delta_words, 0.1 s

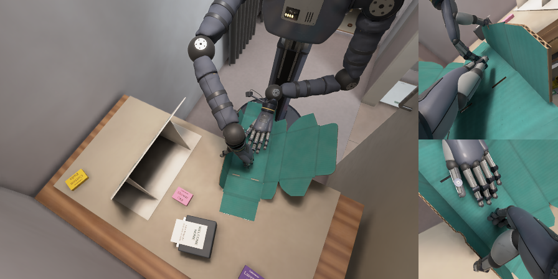R 44 911 391, -44 90 1, 90 44 -3, 90, tips 12 -6 124, 22 99 125, 4 98 125, -13 99 122, -28 98 106. L 147 979 504, -13 94 -32, 36 35 87, 20, tips 55 -104 74, 28 -136 104, 4 -141 113, -16 -140 102, -40 -122 85. Base. Camera 1782, -6 89 46, 100 7 0

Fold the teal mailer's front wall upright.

R right 2 down 8 away 1 tipleft 4 close 23t501523503i499499500m500500500r500500500l500500500 L right 8 up 31 away 19 tipaway 2 tipright 1 close 5t500500500i499495495m501513509r498496496l500500500 B500500500
